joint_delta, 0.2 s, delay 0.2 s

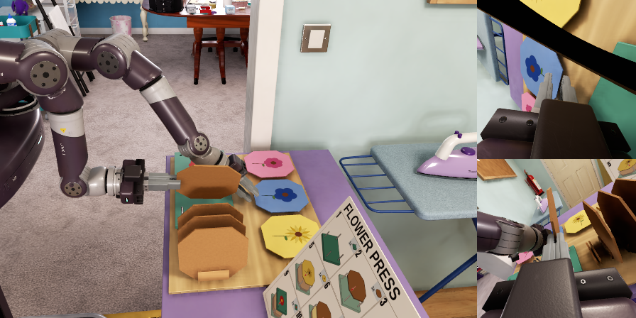R joints -32 23 74 86 31 -88 24, 487 -56 165, 100 2 -7, -1 -92 -39, 3. L joints -18 71 4 71 58 -15 -133, 684 40 50, 69 1 -73, -73 -1 -69, 17. Torso joints 796. Base. Camera 539 -850 739, 10 84 -54, 99 -9 4

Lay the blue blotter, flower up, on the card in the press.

R500500500500500500500497 L507530495472497505497500 B500500500
